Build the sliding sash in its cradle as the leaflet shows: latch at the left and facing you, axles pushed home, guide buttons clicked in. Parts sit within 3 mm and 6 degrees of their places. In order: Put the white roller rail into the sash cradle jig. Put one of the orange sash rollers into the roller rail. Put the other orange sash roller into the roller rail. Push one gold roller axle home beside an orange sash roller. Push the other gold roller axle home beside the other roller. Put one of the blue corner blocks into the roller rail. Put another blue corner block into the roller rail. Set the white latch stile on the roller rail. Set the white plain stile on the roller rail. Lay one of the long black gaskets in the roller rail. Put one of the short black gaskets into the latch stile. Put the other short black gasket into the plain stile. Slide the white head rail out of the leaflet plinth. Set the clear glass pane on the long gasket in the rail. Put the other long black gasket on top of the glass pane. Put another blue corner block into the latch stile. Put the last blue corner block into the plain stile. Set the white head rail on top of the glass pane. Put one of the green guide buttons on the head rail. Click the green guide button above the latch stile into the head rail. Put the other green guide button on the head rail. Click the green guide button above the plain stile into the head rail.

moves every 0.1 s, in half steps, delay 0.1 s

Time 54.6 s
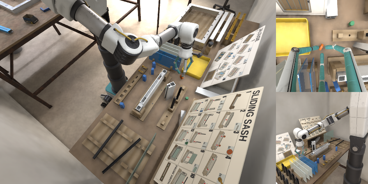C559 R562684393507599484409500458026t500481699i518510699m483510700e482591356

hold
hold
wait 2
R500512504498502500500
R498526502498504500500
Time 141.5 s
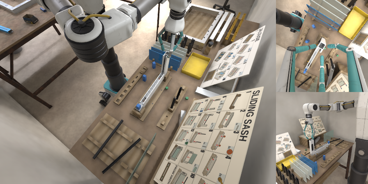C559 R532629390497600506582506443047t500470699i525515700m474515699e460558331

hold
hold
R498498504
B501500500
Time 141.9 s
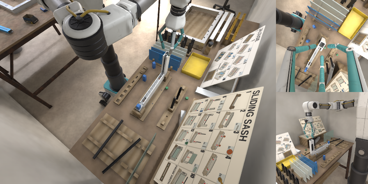C559 R532627390497600506582506443047t500470699i525515700m474515699e460556331

B509498500
B523495500
B534492500
B535492500
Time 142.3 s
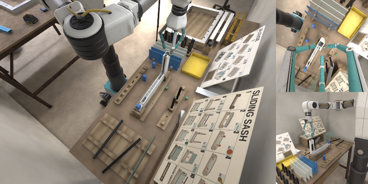C559 R534626388497600506582506443047t500470699i525515700m474515699e464556328

B525494500
hold
hold
hold
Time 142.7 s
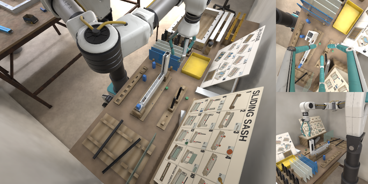C559 R543627378496600507582507443047t500470699i525515700m474515699e471556321

hold
hold
hold
hold
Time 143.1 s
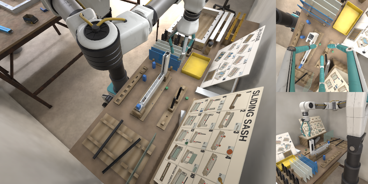C559 R543627380497600506582506443047t500470699i525515700m474515699e471556321

hold
hold
hold
hold
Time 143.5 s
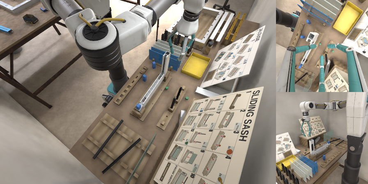C559 R543627380497600506582506443047t500470699i525515700m474515699e471556321

R504484502t500495500i505502500m496502500
R512478497500498498500
R534506490i504502500m496502500
R551548483498496496500
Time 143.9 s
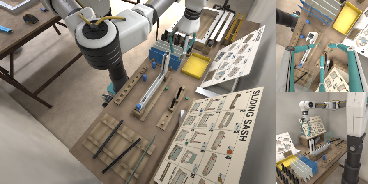C559 R545625379497600507582506443056t500465699i530517700m471517699e472555321

R565586478498496494500
R571600476498494492500
R571604474498494492500
R571606474498494492500e524544535
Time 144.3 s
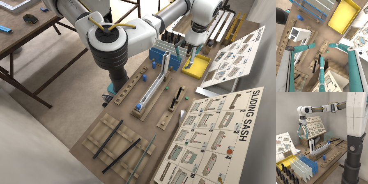C559 R557641374500600506584503446057t500465699i530517700m470517699e476563327

R571606474498494492500
R571606474498494492500
R571608474498494492500
R571606474497494490500
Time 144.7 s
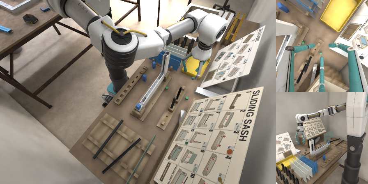C559 R569660370503600505586500449057t500465699i530517700m470517699e482571335

R565606476
R555602479498496492500
R537586486e525536559
R520566493498498494500
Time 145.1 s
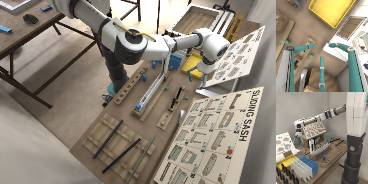C559 R579676366505600505587498451057t500465699i530517700m470517699e487578344

R506538500
hold
hold
hold
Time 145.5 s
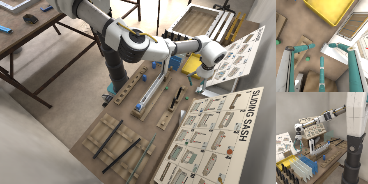C559 R581683365507600504587496451057t500465699i530517700m470517699e488581349

hold
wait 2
R500518502
R500538504
R500552504
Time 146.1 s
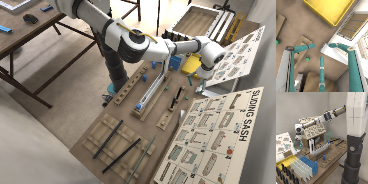C559 R581685365508600504587495451057t500465699i530517700m470517699e488582349

R500550504
R498534502
hold
hold
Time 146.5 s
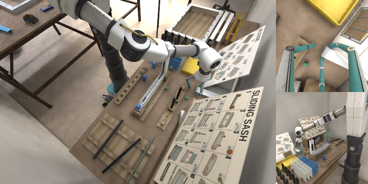C559 R581693365507600504587496451057t500465699i530517700m470517699e490586355

hold
Rt500502500i497499500m502499500
Rt500504500i496498500m504498500
Rt500504500i496498500
Rt500504500i496498500m504498500
Rt500502500
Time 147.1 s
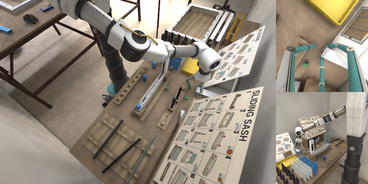C559 R581693365508600504587495451049t500469699i527516700m473515699e489587355

Rt500505499i492495498m507496498
Rt500507498i490494497m510494497
hold
Rt500505499i489495498m511496498
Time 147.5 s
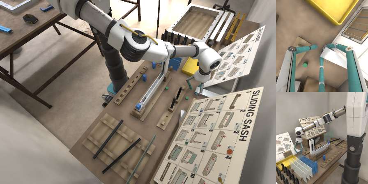C559 R581693365508600504587495451040t500476697i525511699m475511698e489587355

Rt500496502i500503501m501503501
hold
Ri499505501m502504501
hold
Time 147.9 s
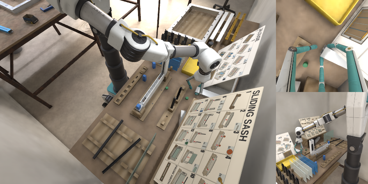C559 R581693365508600504587495451045t500473699i526514700m474514700e489587355

Rm503502500
Ri497500499m503501500
hold
R498498500498502502500m503500500
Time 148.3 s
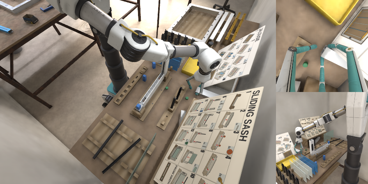C559 R581693365508600504587495451046t500473699i526516700m474515700e489586355

R493496490496506504500i496499499
R487492485492510506500m504499499
R481488479490514507500i496498499
R473478487492514506500i495499499m504498499
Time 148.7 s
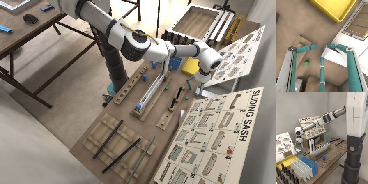C559 R579692362505600500585496447045t500473699i526515700m475516700e490586355

R464462504i495499499m504498499e483480453
R459448518i495499499m504497499
R457438526500500502500i495499499
R460434528i494499499m505498499
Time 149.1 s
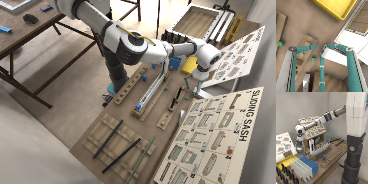C559 R574686363503600498583496444045t500473699i525514700m474515700e487583348

R466430528
R467428526
R469426522502500502500m506499498
R479424515i494499499e492464470
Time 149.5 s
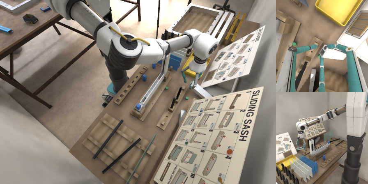C559 R568675367503600498583497444044t500473699i525514699m474514700e482579339

R494428506502500504500m507499498
R516434493
R537450478
R552464467m507499499
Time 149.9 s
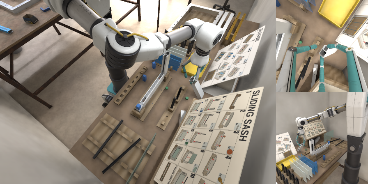C559 R567663367501600500583499444044t500473699i525514700m475514699e481573335

R558474465500500502500
R554482465i493498499
R546488471
R537494476500500500500
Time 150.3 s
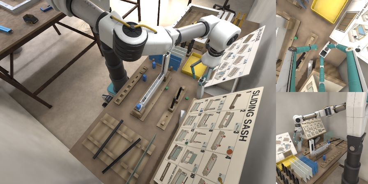C559 R577659361500600500583500444043t500473699i525514700m475513699e487570341

R531498480
R525500483i493499499
R516500491m507500499
hold
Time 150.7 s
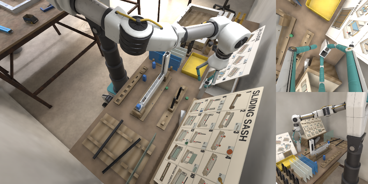C559 R583659357500600501583501444043t500473699i525514700m475513699e492569347

R500498502
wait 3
Ri492499498
hold
hold
Rt500495500i497502499m503502500
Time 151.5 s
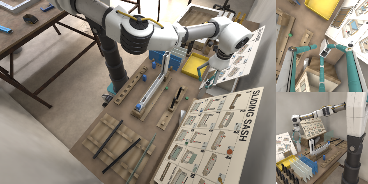C559 R583659357500600500583500444043t500473699i524514699m475514699e492569347

Rt500491500i501505499m499505500
Ri502505499m497505500
Ri503503499m496504499
Ri503502500m496502500
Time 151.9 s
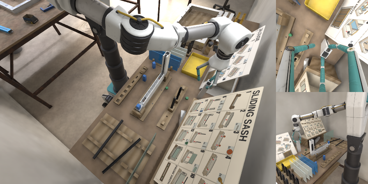C559 R583659357500600500583500444055t500464699i527519699m473519699e492569347

Ri504500500m496500500
Ri503499501m497499500
hold
hold
hold
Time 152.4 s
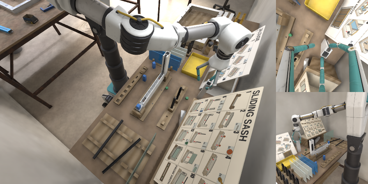C559 R583659357500600500583500444060t500464699i531518699m468519699e492569347

R504498500500502500500t500504500i497498500m503498500
R508498498t500505500i496497500m504497500
R512498495500504500500t500505500i496497500
R512498495t500502500
R512498493500504500500t500506499i492496499m507496499
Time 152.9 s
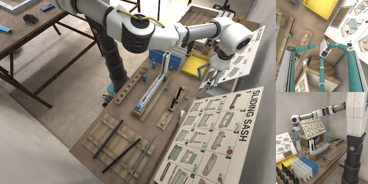C559 R585659356500600501582500443051t500469700i528516699m472516699e494569350

R514498495t500501500i499500500m501499500
R516498493498504500500t500499500
R516500495498504500500
R510500497t500499500i501501500
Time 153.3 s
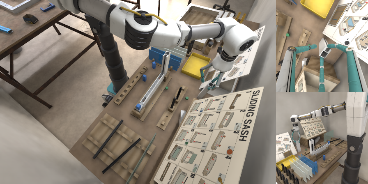C559 R587660354500600500581501441048t500470699i526515699m473515699e497569355

Rm501501500
hold
hold
hold
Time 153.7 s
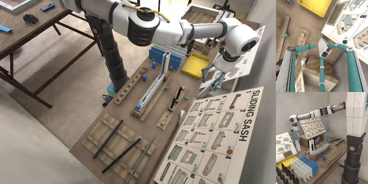C559 R588660354500600500580500441049t500469699i527515699m473516699e498569356

hold
hold
R496498502
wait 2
R496496504
hold
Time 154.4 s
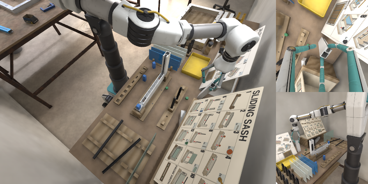C559 R588660353500600500580500441049t500469699i527515699m473516699e497569356

hold
hold
Rt500505500i495497500m504497500
Rt500511500i490495500m509494500
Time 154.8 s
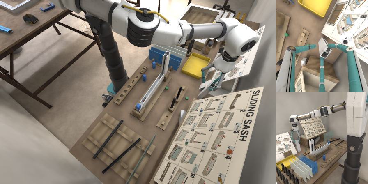C559 R588660354500600500580500441049t500469699i527515699m473516699e497569356

Rt500512500i489494500m500499500
Rt500502500i498500499m502500499
Rt500499499i494498498m508498498
Rt500503498i489495496m516493496
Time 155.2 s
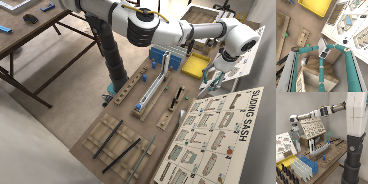C559 R588660354500600500580500441039t500479699i523512700m472514700e497569356

Rt500510496i482491494m520490494
hold
Rt500508498i480493494m520493495
hold
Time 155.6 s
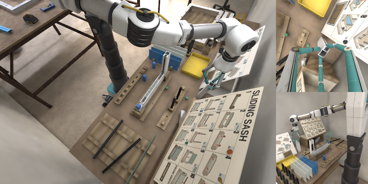C559 R588660354500600500580500441028t500487695i523508699m477507698e497569356

Rt500503500
hold
hold
hold
R498470502t500503499
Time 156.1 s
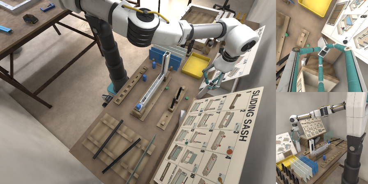C559 R588660354500600500580500441027t500488696i522508699m477506699e497569356

R498442502m520496495e495468480
R498408502i481494495e496450470
R496388502
R494374502
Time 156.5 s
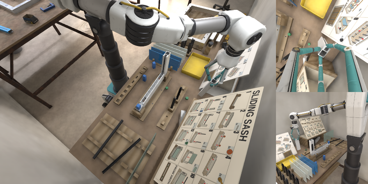C559 R588650353500600500580500441026t500488696i522507699m477506699e497565352

R488370503
R476372499m520496494
R460376494e471442448
R437386487e454444430
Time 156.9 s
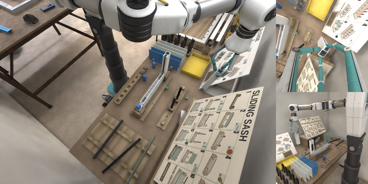C559 R586628353500600500580500441026t500488696i522507699m477506699e494555345

R417400483502500502500
R394424476
R380446473502498502500
R370468471502498504500
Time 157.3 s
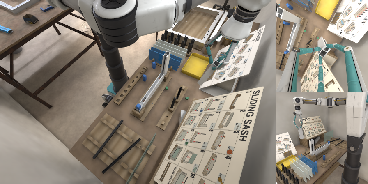C559 R572613349500600500581500441026t500488696i522507699m477506699e484546331

R366482469502498504500
R364492470
R362496470502498504500e382500432
R362498470502498504500
